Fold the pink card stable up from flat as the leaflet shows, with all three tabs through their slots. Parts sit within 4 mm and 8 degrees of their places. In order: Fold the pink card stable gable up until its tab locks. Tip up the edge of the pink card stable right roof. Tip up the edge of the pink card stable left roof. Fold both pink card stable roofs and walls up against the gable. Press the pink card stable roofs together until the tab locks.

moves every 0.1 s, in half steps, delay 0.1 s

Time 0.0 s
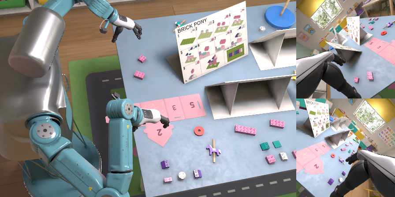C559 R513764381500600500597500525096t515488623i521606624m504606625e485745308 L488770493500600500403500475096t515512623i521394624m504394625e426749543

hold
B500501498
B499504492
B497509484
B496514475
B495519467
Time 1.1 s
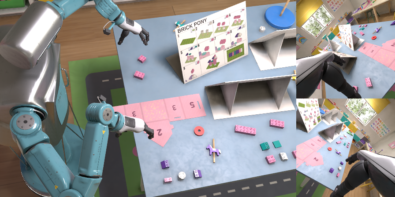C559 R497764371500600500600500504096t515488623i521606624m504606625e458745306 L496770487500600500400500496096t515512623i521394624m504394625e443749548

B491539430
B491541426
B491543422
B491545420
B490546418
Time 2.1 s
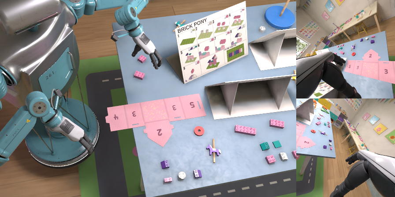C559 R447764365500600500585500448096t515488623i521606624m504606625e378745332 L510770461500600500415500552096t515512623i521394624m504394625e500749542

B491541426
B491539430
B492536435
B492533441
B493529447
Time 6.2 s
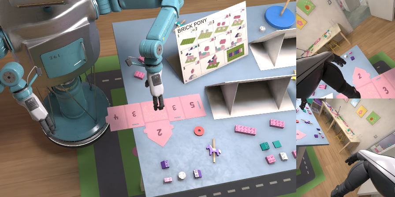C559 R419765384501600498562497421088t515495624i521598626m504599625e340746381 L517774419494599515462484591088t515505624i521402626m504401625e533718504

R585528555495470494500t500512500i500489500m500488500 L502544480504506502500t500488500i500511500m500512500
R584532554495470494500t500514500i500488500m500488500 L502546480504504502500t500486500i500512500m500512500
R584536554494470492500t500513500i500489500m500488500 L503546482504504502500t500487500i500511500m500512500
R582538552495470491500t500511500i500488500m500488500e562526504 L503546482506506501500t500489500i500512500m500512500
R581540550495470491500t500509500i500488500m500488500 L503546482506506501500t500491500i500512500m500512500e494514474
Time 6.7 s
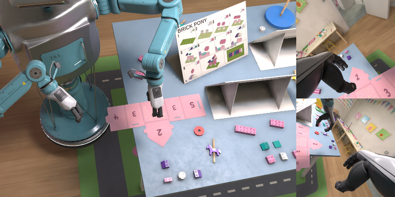C559 R442773398508600494580490441050t515515624i521579626m504580625e361753379 L517786414493598519466479592050t515485624i521421625m504420625e533724497

R581542550495470491500t500509500i500489500m500489500 L502546483504506502500t500491500i500511500m500511500e493514472
R581542550497470492500t500508500i500494500m500495500 L503544485504506502500t500492500i500506500m500505500
R580544549498472491500t500503500i500497500m500496500 L502546486504506502500t500497500i500503500m500504500
R579548547497472490500t500503500 L502548486504504502500t500497500
R577550546497470490500t500503499i500496499m500497499 L502548486504504502500t500497499i500504499m500503499
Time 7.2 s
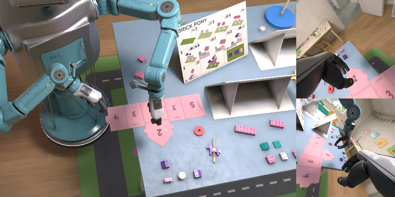C559 R464783412516599493592483464024t515527624i521565626m504566625e376761382 L518798410492597525472474592024t515473624i521435626m504434625e531729490

R577550546500470490500t500502500i500499500m500499500 L503546488506506501500t500498500i500501500m500501500
R577552546500470490500 L501546489504506499500
R577554546500470490500m500501500e541526526 L501548489503506500500m500499500
R576556544500472490500i500501500e541522526 L503548490504506502500i500499500
R575556543500472490500 L503548490506506501500
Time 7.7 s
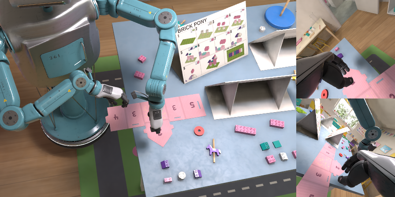C559 R484797425525597497596475491020t515529624i521564626m504564625e388769389 L519810406493595529477470593021t515471624i521436626m504436625e529736484

R572558542500470490500 L501548492506504501500
R572560542503472490500 L501548494503504500500e489522480
R571564541504476492500 L502548496
R571566538502482493500 L500546497
R568570538501490494500 L500538497
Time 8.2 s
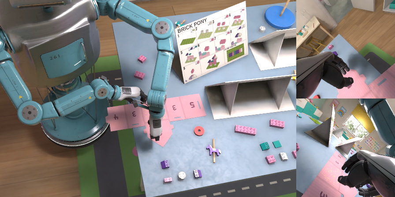C559 R504813437532595505594468515021t515529624i521565625m504565625e401774398 L519823405493594533481466592021t515471624i521435625m504435625e526743478

R561570535 L500528500
R546562525 L500516500500500500500
R528548513 L500508500
R511540504
R503532500
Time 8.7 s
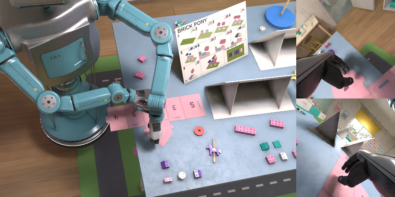C559 R518829445533594507592466519021t515529624i521565625m504565625e413779413 L519830404493594533481466592021t515471624i521435625m504435625e525747477

R502522499500500500500
R502512499
R500512497
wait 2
Rt500497501
hold
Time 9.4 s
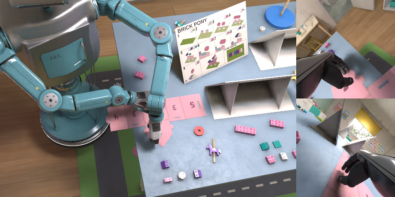C559 R518833445534594507592466519019t515530624i521565625m504565625e413780415 L519830404493594533481466592021t515471624i521435625m504435625e525747477

R497510500
R492508503
R486508511t501496501
R479506519t502494501
R472506522e478520497
R469506525t502492501e476520496
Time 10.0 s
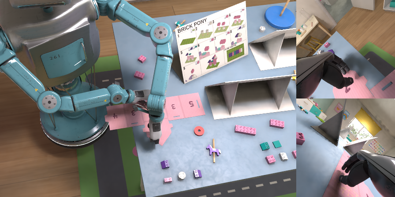C559 R516833448534594507592466519018t514532624i521565625m504565625e411783415 L519830404493594533481466592021t515471624i521435625m504435625e525747477

R467506526t502493502
R468506528t502492502
R470506524
R475508520t502492502
R481508515
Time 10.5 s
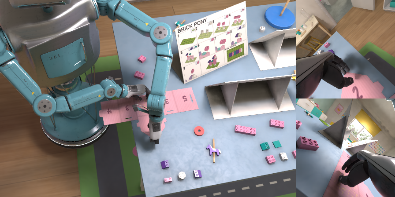C559 R508832455534594507592465519019t515531624i521565625m504565625e405788414 L519830404493594533481466592021t515471624i521435625m504435625e525747477

R486508508t502492501
R494512502t502491501
R499512498t502491501
R500512497t502491502
hold
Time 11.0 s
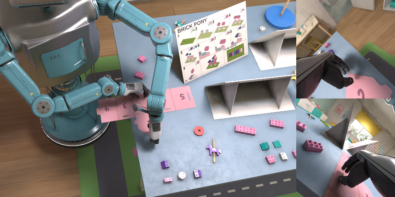C559 R506832457534594507592465519020t515530624i521565625m504565625e404790415 L519829404493594533481466592021t515471624i521435625m504435625e525747477

hold
R498514497
L500502500
L503516500
Rt501491502 L506530501501498502500
L503524508
L500508513
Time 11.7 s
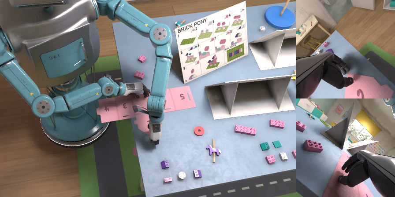C559 R506832457534594507592465519020t516530624i521565625m504565625e404790415 L519833405493594533480466592021t515471624i521435625m504435625e525749477

L498504517
Rt501490501 L498504514
L497494510m500502500
L499482508
Rt499490501 L499462508m500505499e509470511
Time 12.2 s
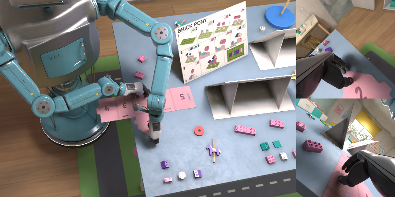C559 R506832457534594507592465519020t517529624i521565625m504565625e404790415 L519833407492594533480466592023t515471624i521434626m504432626e526748479

L497450512m500506499
L496438521
Rt498490502 L495430532m500507498
L491428546i500502500m501508498
Rt497491502 L488432556m501508497e521454552
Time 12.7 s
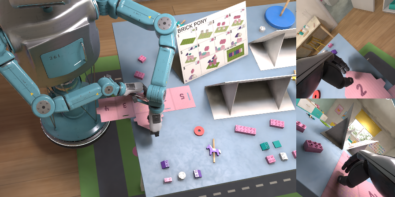C559 R506832457534594508592465519021t517529624i521565625m504565625e404790415 L518819410493594532480467592023t515471624i521434626m504432627e530739484

L487444561
L487458561m501507497
Rt497491501 L488470558i500499500
L489478550m500503499
Rt497491501 L494488531
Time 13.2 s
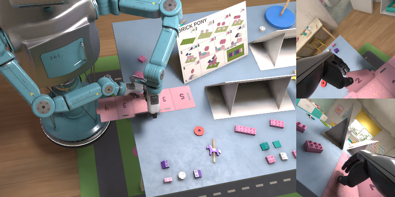C559 R506832457534594508592465519021t516529624i521565625m504565625e404790415 L515805425493594533480467592018t515471624i521436626m505440623e535731499

L499496506i500499500m500499501
Rt496491502 L508508468504498505500m500498501
L516518436507496509500m500497501
L521526417508496514500m500497501e474520416
L523530413508494517500
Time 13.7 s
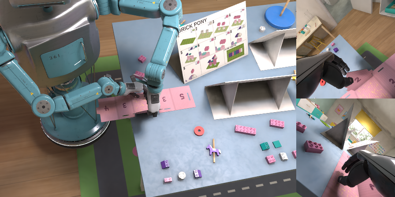C559 R506832457534594508592465519021t516529625i521565625m504565625e404790415 L516805422489593535480463591020t515471624i521435625m504438625e534732496

L523546420510494515500
L520564435511492517500m500499500
Rt496491501 L514562463508492517500
L507548492506492513500
L502534519502494512500
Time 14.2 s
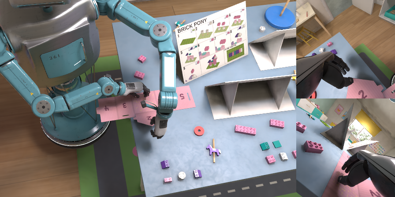C559 R506832457534594508592465519021t516529625i521565625m504565625e404790415 L520817405472586543482452586021t515471624i521435625m504436625e524744474

Rt496491500 L498528532499494511500
L497520531
L498512520
Rt496491501 L500506510
L501504504
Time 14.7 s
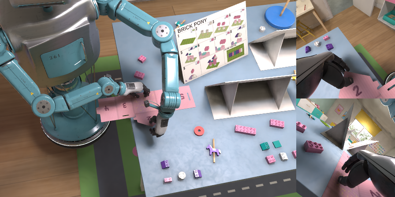C559 R506832457534594508592465519021t515529624i521565625m504565625e404790415 L519823411465584542482450585021t515471624i521435625m504435625e527748480

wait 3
Rt496491502
L502502499
hold
L500502497
hold
Rt496492501
